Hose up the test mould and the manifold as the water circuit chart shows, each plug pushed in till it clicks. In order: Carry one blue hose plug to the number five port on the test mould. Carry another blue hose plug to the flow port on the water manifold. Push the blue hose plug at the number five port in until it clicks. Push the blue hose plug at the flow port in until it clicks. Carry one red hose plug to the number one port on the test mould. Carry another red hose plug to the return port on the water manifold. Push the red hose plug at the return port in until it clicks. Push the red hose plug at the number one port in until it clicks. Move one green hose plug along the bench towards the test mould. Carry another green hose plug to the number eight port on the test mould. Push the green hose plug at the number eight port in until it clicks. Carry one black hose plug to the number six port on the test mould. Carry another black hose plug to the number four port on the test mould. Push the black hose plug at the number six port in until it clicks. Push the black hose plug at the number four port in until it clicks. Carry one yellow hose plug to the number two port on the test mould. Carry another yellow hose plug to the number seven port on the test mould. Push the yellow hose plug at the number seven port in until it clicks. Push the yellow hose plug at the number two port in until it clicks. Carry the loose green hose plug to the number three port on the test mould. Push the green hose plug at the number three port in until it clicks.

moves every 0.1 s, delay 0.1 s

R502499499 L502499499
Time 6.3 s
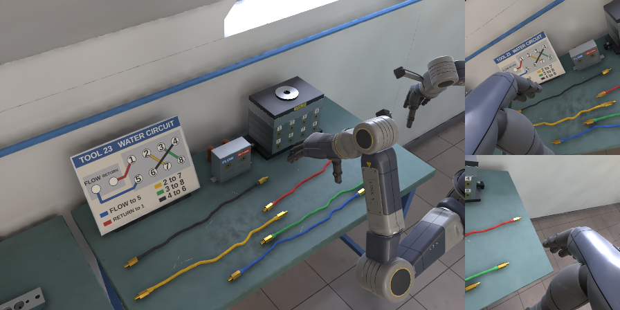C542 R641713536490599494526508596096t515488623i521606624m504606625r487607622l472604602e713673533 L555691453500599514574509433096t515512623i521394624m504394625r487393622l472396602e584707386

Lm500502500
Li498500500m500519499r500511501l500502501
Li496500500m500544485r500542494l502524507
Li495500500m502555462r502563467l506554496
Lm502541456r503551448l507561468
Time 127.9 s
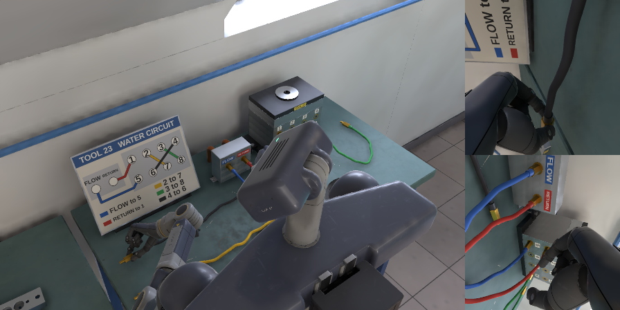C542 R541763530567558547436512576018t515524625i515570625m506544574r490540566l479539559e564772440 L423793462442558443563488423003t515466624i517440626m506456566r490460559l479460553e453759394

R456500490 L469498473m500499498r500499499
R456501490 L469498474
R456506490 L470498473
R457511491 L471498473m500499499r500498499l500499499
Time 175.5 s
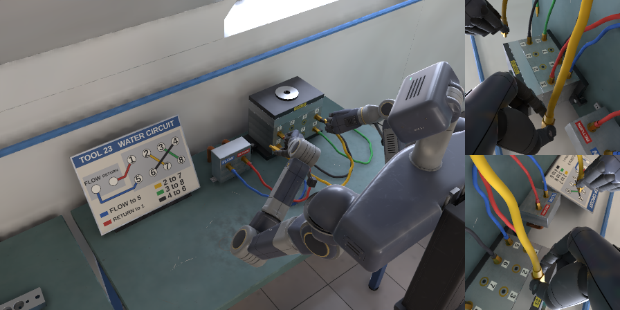C542 R591750571470558576411512456003t516535624i516560625m507545562r490543556l478542551e634771494 L545750538438558553429487431003t516467624i517442625m507455562r490457555l478458551e516755441

R508518524500488500500 L519505533501513499500
R500529523500495500500 L509511529
R493536519t501516494i503484494 L499516523501502500500
R491538515t501520493i503481493 L492518517
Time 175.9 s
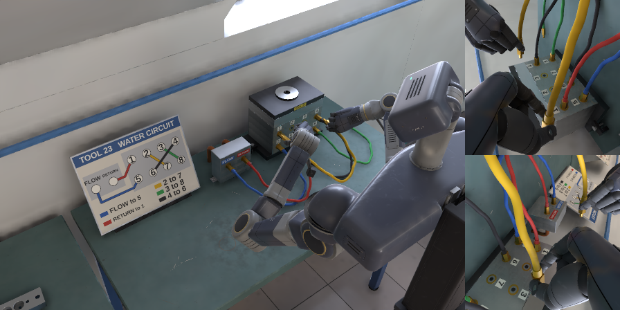C542 R593760582459558570419511443003t516534624i516560625m507545562r490543555l478542551e635768502 L553753552447558562419488442003t517467624i516442625m507455562r490457555l478458551e517750450

R489540513t501523491i504477491 L489519513
R488540513t502526489i505474489 L488518513t502469485i506530484
R489540513500500500500t503529487i506471486 L488518513t501476491i504523490l500500499
R489538513t503532485i507469484 L489517513t500485494i503515494
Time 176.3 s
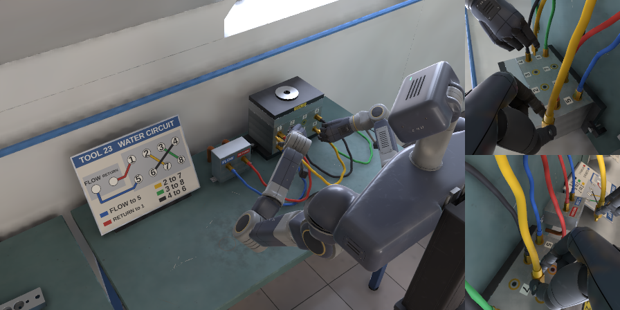C542 R589778588459558570419511443003t516534624i516560625m507545562r490543555l478542551e635769499 L548761559447558562419488443003t517466624i516441625m507455562r490457555l478458551e518750450

R491531511 L492514510t500486495
R494522507t503532484 L494509507
R497512502 L496505503t500485495
R499503499t502530486i506470485
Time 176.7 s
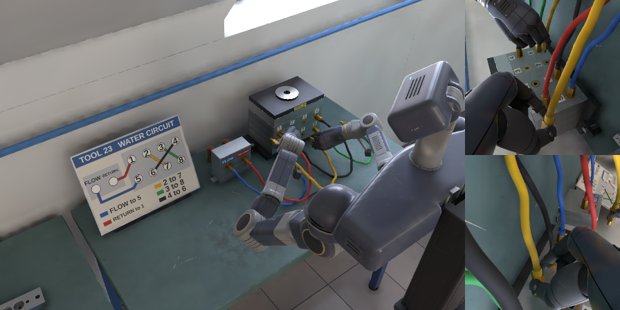C542 R585791593459558570419511443002t517535624i516560625m507545562r490543555l478542551e634768500 L545767564447558562419488443004t517467624i517441625m507455562r490457555l478458550e518750451

Rt501522491i504477490 L500499498
Rt500514495i503485495m500501499
R500499499
Rm499500500
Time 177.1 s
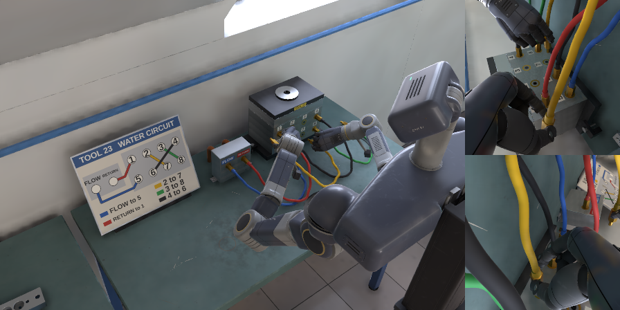C542 R585791593459558570419511443002t515535624i522560626m507545562r490543555l478542551e634769500 L545767564447558563419488443004t517468624i517441625m507455562r490457555l478458550e518750451

Rt503514495i500485494m500499501
R499499499e495498502 L499499498
hold
hold
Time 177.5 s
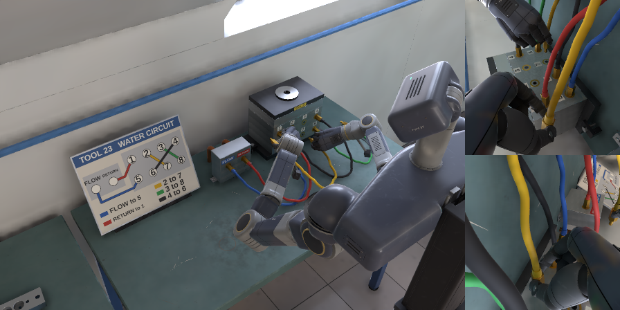C542 R585791593459558570419511443003t516534624i516560625m507545562r490543555l478542551e633768500 L544767564447558563419488443004t517468624i517441625m507455562r490457555l478458550e518750450

Li501514495l501500501
hold
hold
R496497502499498499500
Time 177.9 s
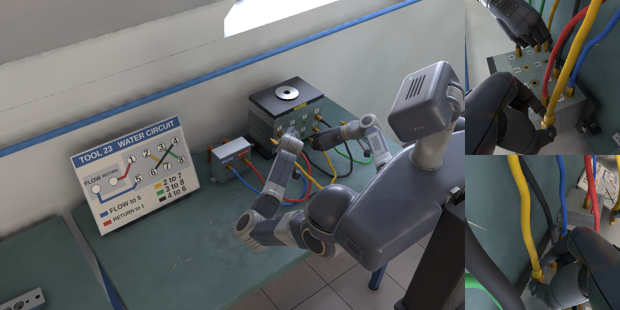C542 R585791593459558570419511443003t517534624i516560625m507545562r490543555l478542551e633768500 L544767564447558563419488443004t517467624i516441625m507455562r490457555l478458551e518750450

R493496505498496498500
R491496506496496497500
R491497506496496497500
R492496506497496497500
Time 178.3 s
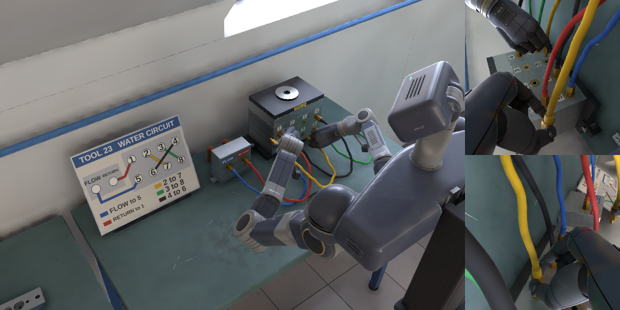C542 R582790596457562566422511439003t517534624i516560625m507545562r490543555l478542551e632765506 L544767564447558563419488443004t517467624i516441625m507455562r490457555l478458551e518750450

R494496504497497498500
hold
hold
R500498499
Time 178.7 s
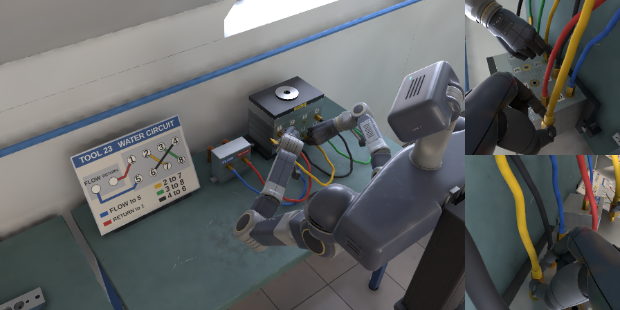C542 R580790598457565562424511435003t517534624i516560625m507545562r490543555l478542551e630762511 L544767564447558563419488443004t517467624i516441625m507455562r490457555l478458551e518750450

hold
hold
R500500500
R501500501
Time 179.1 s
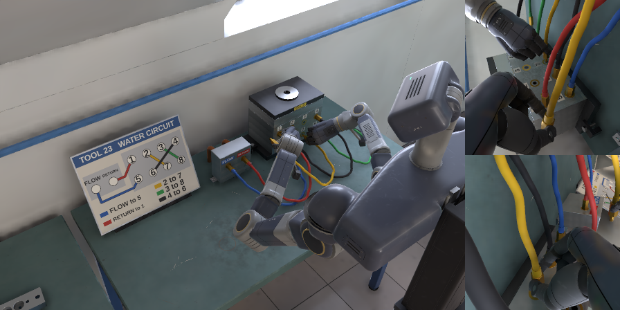C542 R580789598457565562424511436003t517534624i516560625m507545562r490543555l478542551e630762511 L544767564447558563419488443004t517467624i516441625m507455562r490457555l478458551e518750450

R501500501
R500500501
R500500502
R500499502
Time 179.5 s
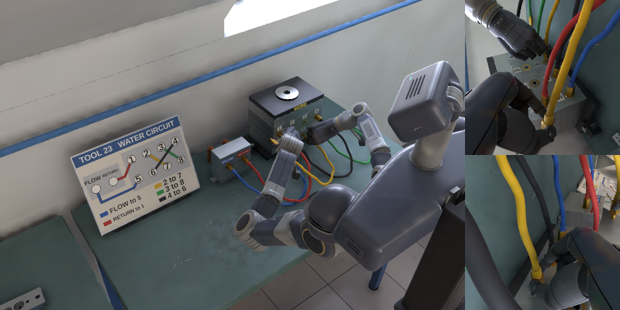C542 R580790599456565562424511436003t517534624i516560625m507545562r490543555l478542551e630761512 L544767564447558563419488443004t517467624i516441625m507455562r490457555l478458551e518750450

R500499501
R499499501 Lt499484495i503515495
hold
R499498499
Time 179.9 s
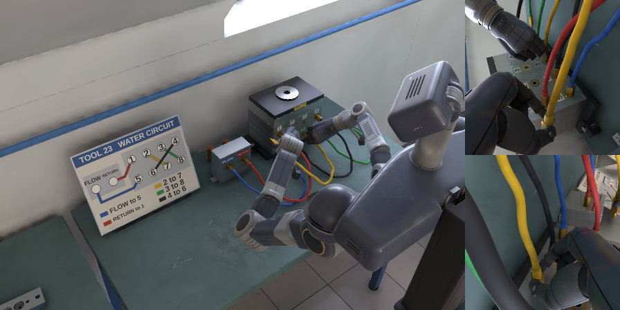C542 R580790600457565562424511436003t517534624i516560625m507545562r490543555l478542551e630760513 L544767564447558563419488443004t516467624i516441626m507455562r490457555l478458551e518750450

hold
hold
hold
hold
R499499501t500517494i502484494
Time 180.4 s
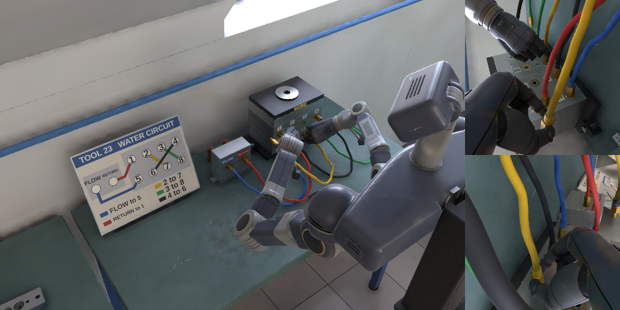C542 R579790600457565562424511436003t517534624i516560625m507545562r490543555l478542551e630760513 L544767564447558563419488443004t515467624i517440626m507455562r490457555l478458551e518750450

R498499504
R497498505i502483494
R497498506t500521492i503479492 Lt502485495
R496498508t501525490i505476490
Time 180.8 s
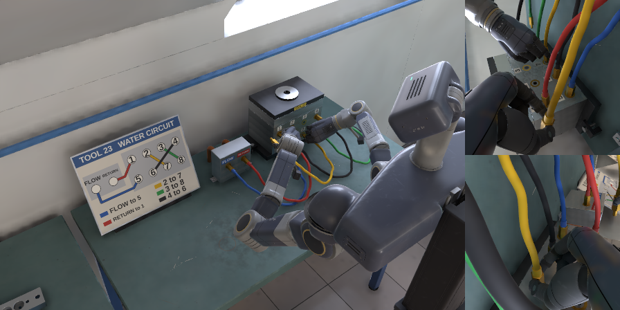C542 R579790601456566562425511435003t517534624i516560625m507545562r490543555l478542551e630759515 L545767564447557563419488443004t515467624i517440626m507455562r490457555l478458551e518750450

R497498509t501528488i505472487
Rt501531486i506468484
Rt501533483i507465481
R498498506t501535482i507463479
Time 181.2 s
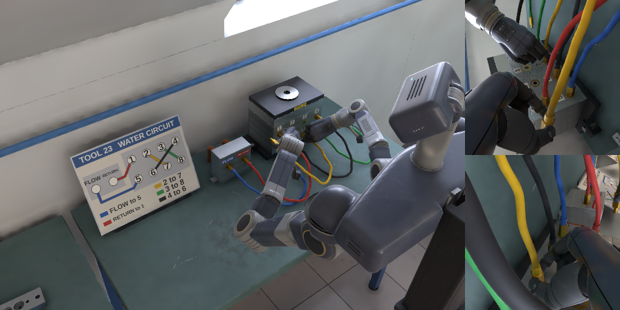C542 R578790602456566561425510435002t518536624i517561625m507545562r490543555l478542551e629758516 L544767564447557563419488443004t516467624i517440626m507455562r490457555l478458551e518750450

hold
Rt501534482
Rt501533483i507464481
R499498503t500529486i506468484
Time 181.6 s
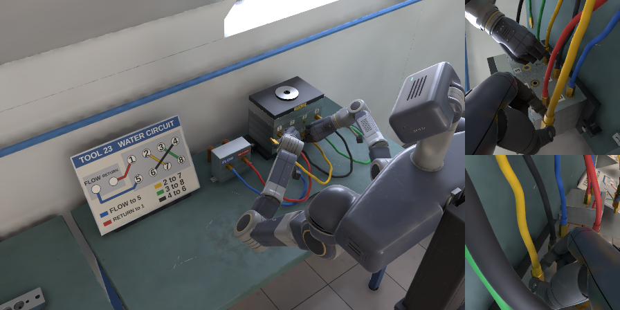C542 R578790602456566561425511435001t518536623i516561625m507545562r490543555l478542551e629758517 L544767564447557563419488443004t516467624i517440626m507455562r490457555l478458551e518750450

R500498501t499524490i505473488
R500498500t500510496i502488496
Rt501500500i501500500
Rt500499500i500502500
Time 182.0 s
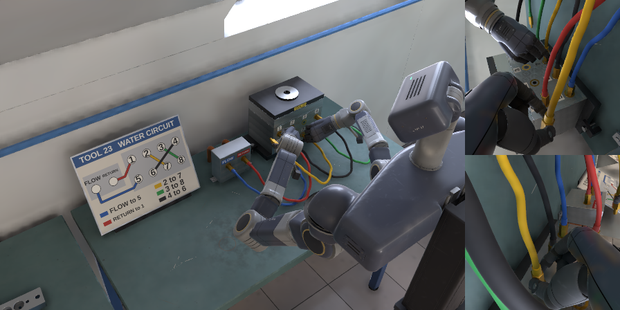C542 R578790602456566562425511435002t518535624i515561625m507545562r490543555l478542551e630758516 L544767564447558563419488443004t516467624i517440626m507455562r490457555l478458551e518750450

Rt500498500i500503500
Rt500497500i500503500
Rt500497500 Lt503485495
hold
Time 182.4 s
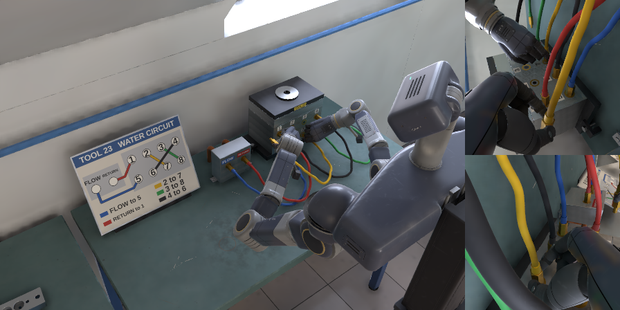C542 R578790603456565562424511435007t518533624i516565626m507545562r490543555l478542551e629758516 L544767564447558563419488443004t516467624i517440626m507455562r490457555l478458551e518750450

Rt499497500m500499504r500498504l501498503
R501501494502502501500t498497500i499500499m500499506r500499503l500499503
R503503490504504502500t497497501i499500500m500500507r500498507l500499503
R505503488505505503500m500500503r500499504l501498506
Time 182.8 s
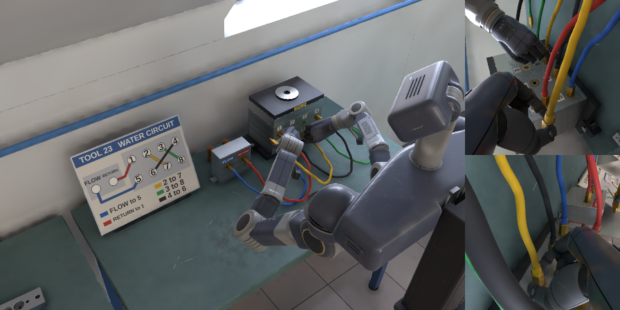C542 R579790602457564564423511437010t517529624i516566625m507544567r490542559l478541553e630759514 L544767564447558563419488443004t517467624i517441626m507455562r490457555l478458551e518750450

R505502488505505504500m500500502l501498505
R503501492504504503500m499500502r500500502
Rr500500502l500500502
R500499499500500500500m500500502r500500502
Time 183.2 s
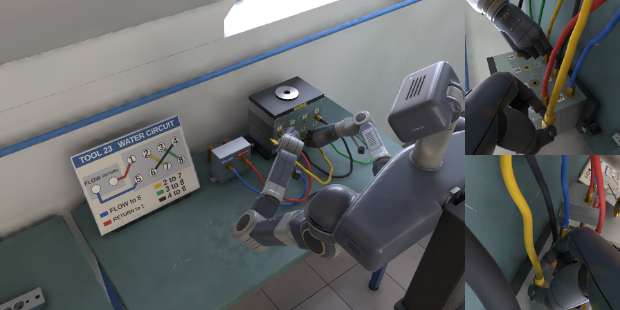C542 R581791598459558571418512443012t515528625i515566626m506544570r490541563l479539558e631766505 L544767564447558563419488443004t517467624i517441626m507455562r490457555l478458551e518750450

Rt500504500i500496500m500500504r500500503
Rt500506500i501493500
Rt500506500i501493500
Rt500506500i501493500
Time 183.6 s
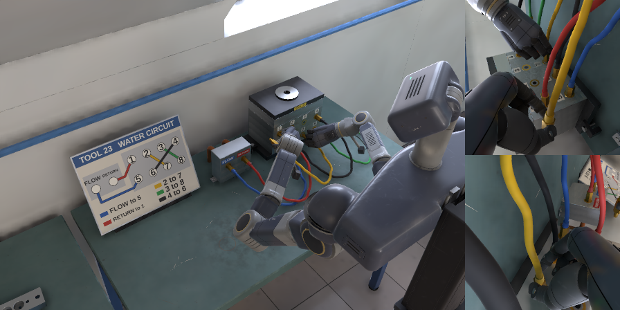C542 R580791598459558570419511443006t515532625i516562626m506544574r490541566l479539559e631766505 L544767564447558563419488443004t517467624i517441626m507455562r490457555l478458551e518750450

Rt500505500i501493500
Rt499501499i500493499
Rt500508497i501491497m500500499r500500499 Lt500485495
Rt502518493i503483492m500500497r500500497l500500498
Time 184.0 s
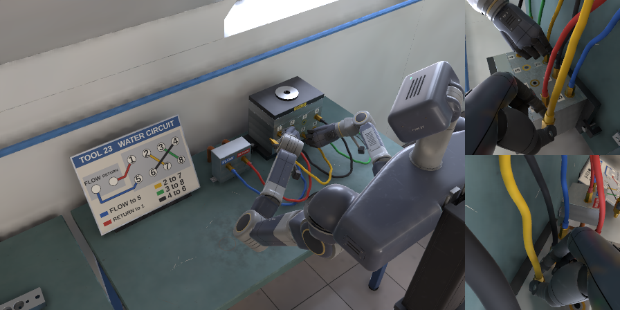C542 R581791598459558570419511443001t515534625i516558627m506544575r490541566l479539559e631766505 L544767564447558563419488443004t517467624i517441626m507455562r490457555l478458551e518750450

Rt503527489i505477488l501500497
R499498502i504477489m500500497r500500497
R497497505t502524490m500500497r500500497l501501497
R496497508m500500497r500500497
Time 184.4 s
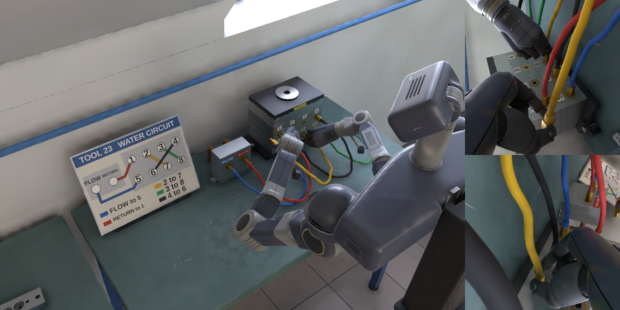C542 R580791599459558570419511443000t516536624i516556625m506544571r490541563l479539557e631765506 L544767564447558563419488443004t517467624i517441626m507455562r490457555l478458551e518750450

R495497512m500500497r500500497l500500498
R495497515m500500497r500500497l500500498
R494496517
R495496515m500500497r500501497l500501498
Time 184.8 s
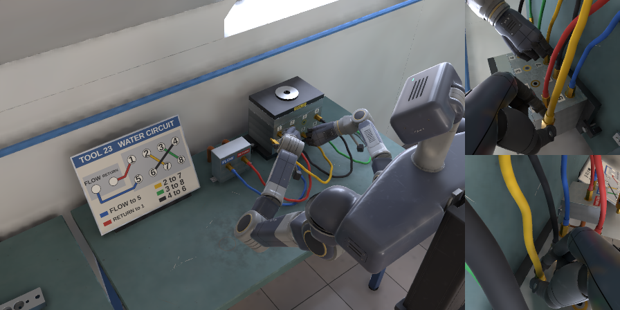C542 R580791600458559569419511442000t517537623i518556625m506544567r490540559l479540554e630763508 L545767563447557563419488443004t517467624i517441626m507455562r490457555l478458551e518750450

R496495513
R497496509m500500497l500501498
R499496503m500501498r499501499
R501497497
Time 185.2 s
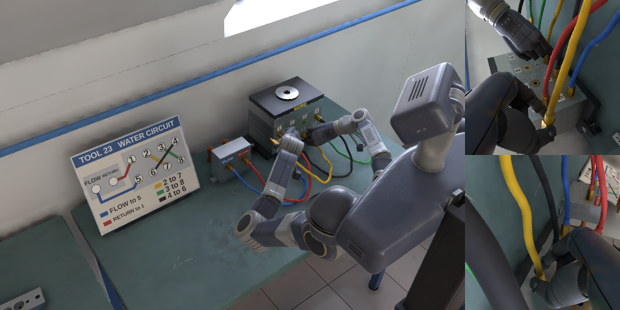C542 R580791600459559569419511442000t517538623i518557625m506544565r491541557l479541552e630763509 L545767563447557563419488443004t517467624i517441626m507455562r490457555l478458551e518750450

R502498493
R502497492t502522491m500500499r500501499l500501500
R502497493t503520492i503479490
R501498495t503522491i503477489
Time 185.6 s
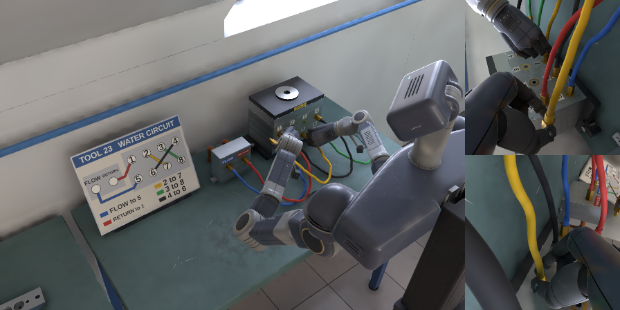C542 R580791600459558570419512443000t515537624i517556625m506545563r490542556l478542551e631765506 L544768565447558562419488443004t517467624i517441626m507455562r490457555l478458551e518750450

R501498497t503523491
R500498498
R501498497
R501498497
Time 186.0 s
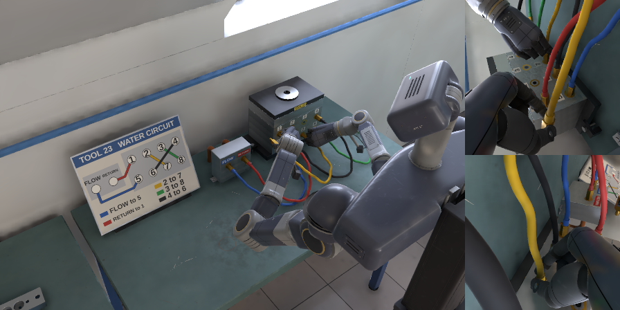C542 R580791600459558570419511443000t515537624i517556625m506545562r490543556l478542551e631765506 L544767564447558563419488443004t517467624i517441626m507455562r490457555l478458551e518750450

hold
Rt503520492i503480491
R502498496t501508497i501491497
R502498495t500499500i501500500
R502498495t500498500i501502500
R503498495t500497500i500503500
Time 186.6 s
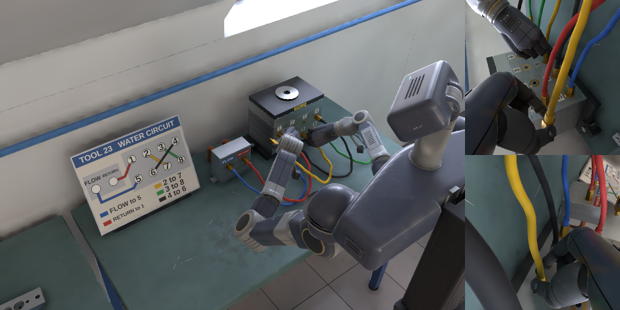C542 R580791599459558570419511443000t515536624i516557626m506545562r490543556l478542551e631765506 L544767564447558563419488443004t517467624i517441626m507455562r490457555l478458551e518750450

R502497496t500497500i500504500
R501497496t500490500i499510500m500499504r500500503l501498502
R502491495t500490500i499510499r500499504l500499503
R504482493i499507500m500499508r500498507l501498506
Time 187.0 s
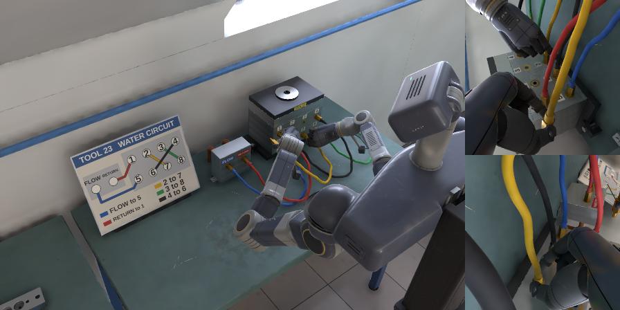C542 R581790598459558570419511443007t515531624i517563626m506544563r490543556l478542551e631766505 L544767564447558563419488443004t517467624i517441626m507455562r490457555l478458551e518750450

R507474492i499503500m500500506l500499504 L501499499
R508470493m500500506r500501503 L502499499
R510464498m500499503r500500502l500500502 L505499502
R513458505m500500502r500500502 L508499505
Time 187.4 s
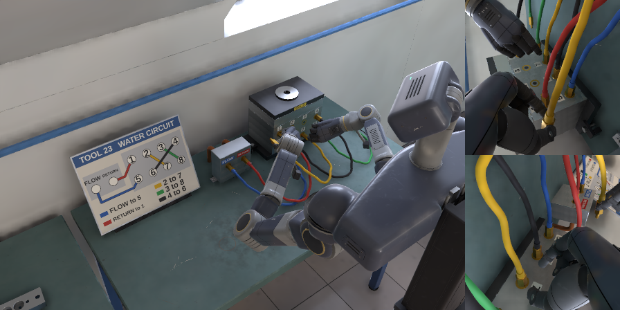C542 R583782596459558570419512443018t515524624i515570626m506543571r490541563l478540557e632766504 L545767564447558563419488443004t517467624i517441626m507455562r490457555l478458551e518750451

R523465513m500500502 L519499512
R535479520r500499501l500500501 L530499521
R542490525r500499501 L538499527t501484495i502517493
R544496526 L541499528t501480493i502521491e526481532
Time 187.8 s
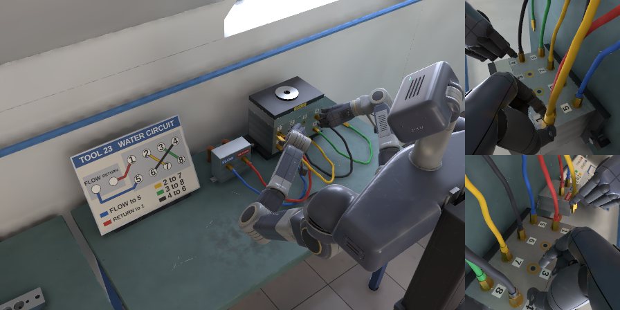C542 R593767601459558570419512443018t515523624i515571626m506543574r490541565l478540558e634761513 L552767570447558562419488443004t517467624i517441626m507455562r490457555l478458551e523748457

R537500521 L536504524t502477491i504524489
R528501514l501499501 L528511518t502473489i505526488
R517502508 L518516511t503470487i506529486
R509502504 L511516507t503467484i507531483
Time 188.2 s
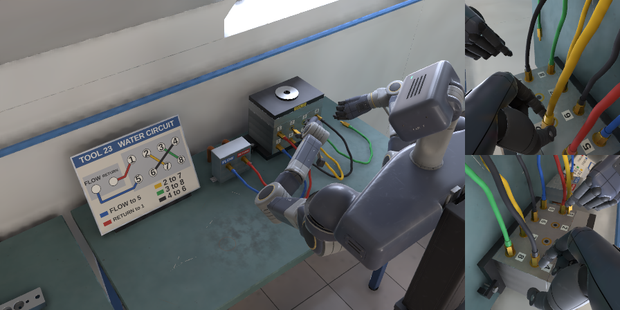C542 R610767611458558570419511443018t515523624i515571626m506543574r490540566l478539559e640755522 L568770582447558562419488443004t517467624i516442625m507455562r490457555l478458551e535741469

R504501501 L505511503t503469485i506530484
Lt501477491i504523490
Lt500485495i503516494l500500499
Lt500486495i502515494
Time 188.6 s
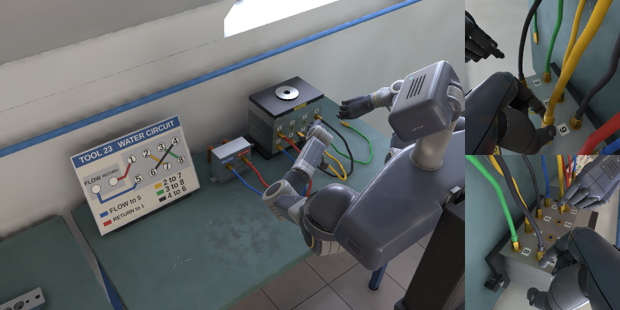C542 R612767612459558570419511443018t515523624i515571626m506543574r490540566l479539560e641754523 L571775584447558562419488443003t517466624i517441625m507455562r490457555l478458551e539741470

L500499498
hold
L499499500499500499500
L497497506498500498500
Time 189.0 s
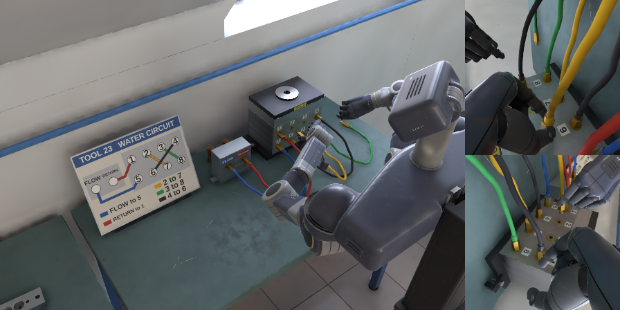C542 R612767612459558570419511443018t515523624i515571626m506543574r490540566l479539560e641754523 L571775584447558563419488443004t516468624i516442625m507455562r490457555l478458550e539741470

L496496511497500498500
L495497511497500498500
L496497509497500498500
hold
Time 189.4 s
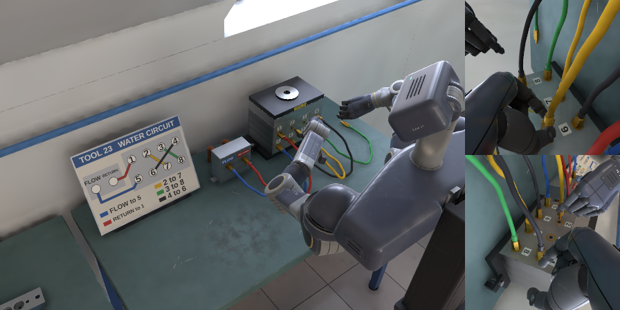C542 R612767612459558570419511443018t515523624i515571626m506543574r490540566l479539560e641754523 L570775588449561560419488443004t516468624i516442625m507455562r490457555l478458550e541737474

hold
hold
Lt502484495i502514495l501500501
hold
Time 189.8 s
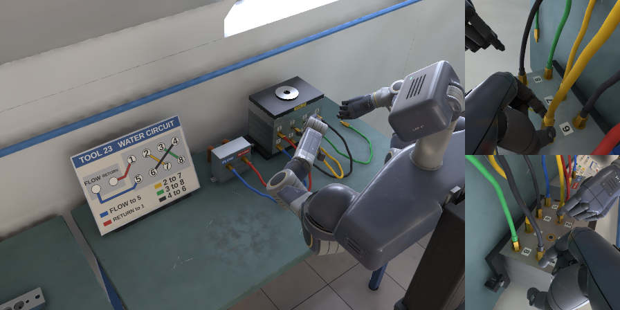C542 R612767612459558570419511443018t515523624i515571626m506543574r490540566l479539560e641754523 L569774589450563559418488443004t516468624i516442625m507455562r490457555l478458550e542735475

hold
L499500499
L498500499
L497500499
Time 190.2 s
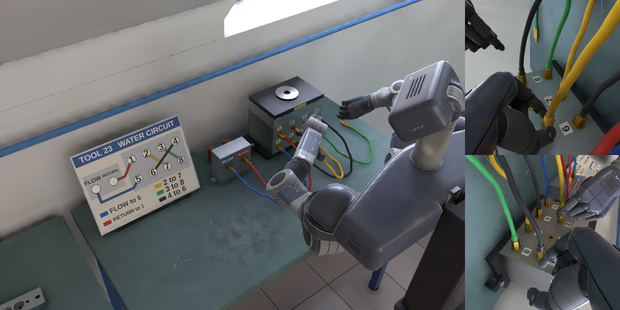C542 R612768612459558570419511443018t515523624i515571626m506543574r490540566l479539560e641754523 L569774590450563559419488443004t516468624i516441625m507455562r490457555l478458551e542735475

L497500499
L497499499
L497499499
L497499500
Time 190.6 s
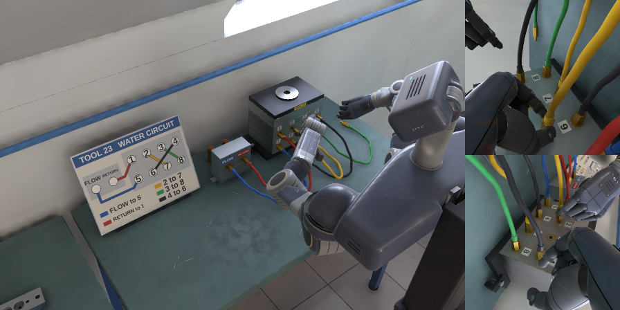C542 R612767612459558570419511443018t515523624i515571626m506543574r490540566l479539560e641754523 L568775590449563559419488443004t516468624i516441625m507455562r490457555l478458551e542735475

L498499501
hold
hold
hold
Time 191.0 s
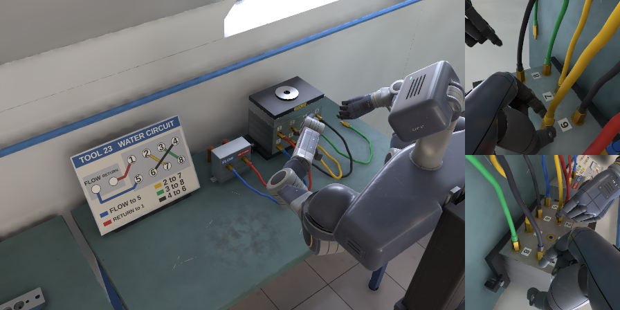C542 R612767612459558570419511443018t515523624i515571626m506543574r490540566l479539560e641754523 L567775591450563559419488443004t516468624i516442625m507455562r490457555l478458551e542734475

hold
hold
L499499497
hold
hold
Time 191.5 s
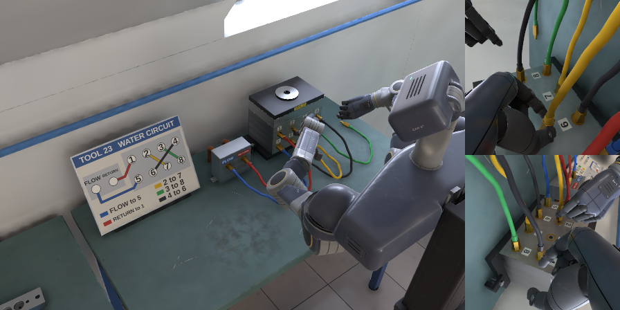C542 R612768612459558570419511443018t515523624i515571626m506543574r490540566l479539560e641754523 L567775591450563559419488443004t516468624i516441625m507455562r490457555l478458551e542734475

hold
L498498500t502483494i502515494
L496498502t503482494i503516494
L495497503t503481494
L493498504t502477492i503520492
